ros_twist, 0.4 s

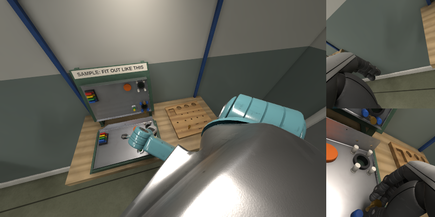R 336 -255 56, 2 2 -100, 29 -96 -2, 7, tips 14 35 124, 25 57 126, 6 57 125. L 361 302 255, 0 0 -100, -100 0 0, 96, tips 15 12 123, 21 -106 124, 4 -106 125. Base. Head -50 46. Camera 83 -62 634, 45 -53 -72, -76 -65 0

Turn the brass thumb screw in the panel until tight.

right_twist: {linear: {x: 0.000, y: -0.001, z: 0.001}, angular: {x: 0.00, y: -0.01, z: 0.36}}
right_gripper: {position: 0.015}
right_thumb: {thumb_x: -0.002, thumb_y: -0.018, thumb_z: 0.002}
right_index: {index_x: 0.002, index_y: 0.018, index_z: 0.002}
right_middle: {middle_x: 0.000, middle_y: 0.015, middle_z: 0.002}
left_twist: {linear: {x: 0.000, y: 0.000, z: 0.000}, angular: {x: 0.00, y: 0.00, z: 0.00}}
left_gripper: {position: 0.096}
left_thumb: {thumb_x: 0.000, thumb_y: 0.000, thumb_z: 0.000}
left_index: {index_x: 0.000, index_y: 0.000, index_z: 0.000}
left_middle: {middle_x: 0.000, middle_y: 0.000, middle_z: 0.000}
cmd_vel: {linear: {x: 0.000, y: 0.000}, angular: {z: 0.000}}
head: {pan: 0.00, tilt: 0.00}
